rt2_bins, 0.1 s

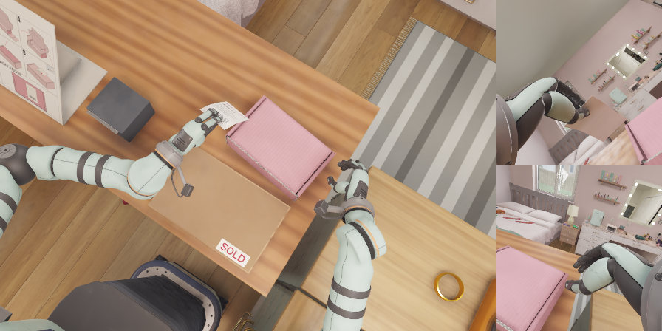R 664 -216 158, 21 51 -84, 98 -14 16, 26, tips 13 20 105, 17 59 106, 4 59 105. L 613 72 183, 83 -15 -53, -52 10 -85, 0, tips 13 -33 104, 17 -44 104, 3 -43 105. Base. Camera 380 -138 976, 22 12 -97, 54 -84 2

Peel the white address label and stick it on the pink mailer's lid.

0 129 127 128 128 128 128 171 128 128 128 128 128 128 128 128 128 135 111 127 128 128 128 255 128 128 128 128 128 128 128 128 128 128 128 128
